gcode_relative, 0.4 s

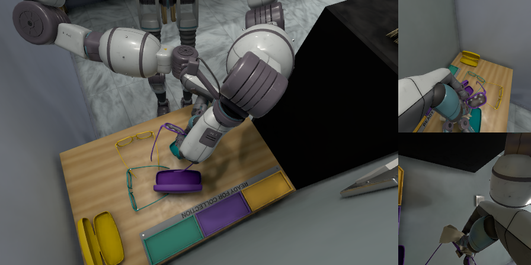R 672 59 236, 92 -33 -19, 38 73 57, 0, tips 21 49 153, 25 68 155, 9 56 79. L 680 20 238, -50 -17 -85, -82 42 39, 0, tips 21 -47 152, 35 -63 155, 9 -66 154. Base. Camera 908 -6 743, -42 10 -90, 11 99 6

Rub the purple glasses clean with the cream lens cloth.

T1 G91 G1 X-2.2 Y7.5 Z5.6
